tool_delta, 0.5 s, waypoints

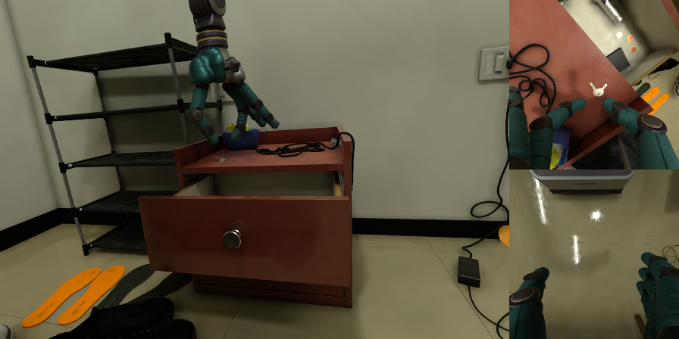R 262 -97 -153, 0 100 0, 25 0 97, 202, tips 0 -119 232, 37 116 235, 0 116 235, -37 116 235. L -96 68 802, 2 100 1, -85 2 -53, 38, tips 0 35 232, 37 -160 211, 0 -32 235, -37 -163 208. Camera 313, -2 22 98, 100 8 0

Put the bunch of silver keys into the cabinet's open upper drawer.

R500500500500500500500 L502512556500500503501t500500500i500495495m500500500r500498499
